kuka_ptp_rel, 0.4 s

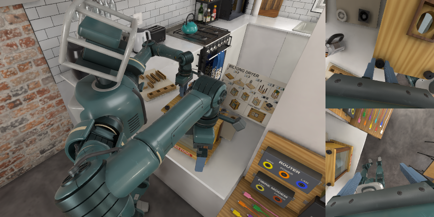R joints 150 46 -119 110 -48 95 -125, 357 -207 439, 0 0 -100, 0 -100 0, 110. L joints 82 84 -71 132 -83 99 -161, 315 326 257, 0 0 -100, -49 -87 0, 25. Torso joints 493. Base. Camera 291 -570 899, -8 76 -65, 100 10 0

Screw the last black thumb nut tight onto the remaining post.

R: PTP_REL {A1 0.02, A2 -0.01, A3 -0.07, A4 0.05, A5 -0.01, A6 -0.07, A7 0.00}
L: PTP_REL {A1 1.12, A2 0.07, A3 -1.28, A4 -0.06, A5 0.05, A6 -0.23, A7 -2.61}
L: GRIP(17.5)
